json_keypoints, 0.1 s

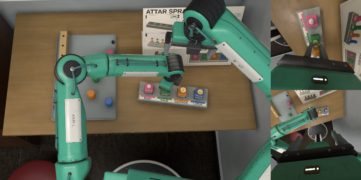R 490 -47 561, 0 1 -100, 0 -100 -1, 110. L 548 -30 111, -1 0 -100, 94 -35 -1, 25. Base. Camera 101 60 1344, 32 3 -95, 11 -99 0
{"right": {"points": [489.2, -47.6, 681.4, 489.7, 18.2, 561.9, 489.6, -111.8, 561.0]}, "left": {"points": [548.3, -30.2, 231.4, 568.6, -37.8, 111.2, 526.5, -21.9, 111.5]}, "base": [0.0, 0.0, 0.000]}

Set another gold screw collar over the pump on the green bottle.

{"right": {"points": [489.3, -47.4, 681.5, 489.7, 18.4, 561.9, 489.6, -111.6, 561.1]}, "left": {"points": [548.0, -29.2, 231.0, 563.1, -34.8, 110.9, 531.6, -22.8, 111.1]}}
